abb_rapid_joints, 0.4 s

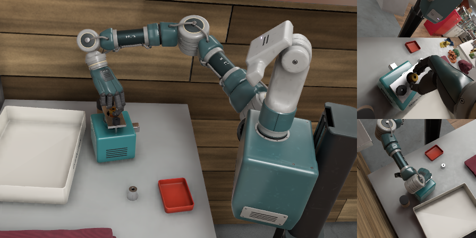R joints 113 44 -123 68 -38 103 56, 519 -259 173, -1 1 -100, -79 61 1, 30, tips 15 24 125, 23 69 126, 6 69 125, -10 40 66, -21 39 59. Torso joints 623. Base. Camera 183 781 953, 9 -80 -59, -98 -19 11
MoveAbsJ [112.7,43.7,-123.1,67.9,-37.6,102.8,56.4], vmax, fine, tool0;
g_MoveTo 30.1;
Set_thumb [15.1,24.1,124.6];
Set_index [23.4,69.2,125.7];
Set_middle [6.2,69.3,125.1];
Set_ring [-9.8,40.0,65.7];
Set_little [-21.1,39.0,59.3];
Set_torso [622.7];
Set_base [0.0,0.0,0.0];

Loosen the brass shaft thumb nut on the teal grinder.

MoveAbsJ [118.8,59.3,-124.3,84.4,-37.5,73.4,100.2], vmax, fine, tool0;
g_MoveTo 17.6;
Set_thumb [15.1,30.1,124.5];
Set_index [23.4,61.3,125.7];
Set_middle [6.2,63.3,125.1];
Set_ring [-9.9,40.4,65.5];
Set_little [-21.6,39.1,58.8];
Set_base [0.0,0.2,0.0];
